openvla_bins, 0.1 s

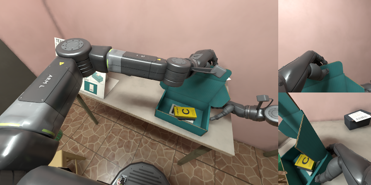R 357 93 559, -80 41 43, 9 -63 77, 89, tips 15 -5 124, 21 100 125, 4 99 125, -12 99 121, -28 99 105. L 294 -96 441, 72 31 62, -36 93 -5, 0, tips 17 -40 123, 24 -55 126, 3 -51 124, -12 -49 122, -27 -50 109. Base. Head 14 46. Camera 1356, -2 -65 -76

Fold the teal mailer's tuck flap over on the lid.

128 128 128 128 128 128 236 128 128 128 128 128 128 128 128 128 128 128 128 128 128 128 127 131 127 138 131 125 0 127 128 128 128 128 128 128 128 128 128 128 128 128 128 128 128 128 128 128 128
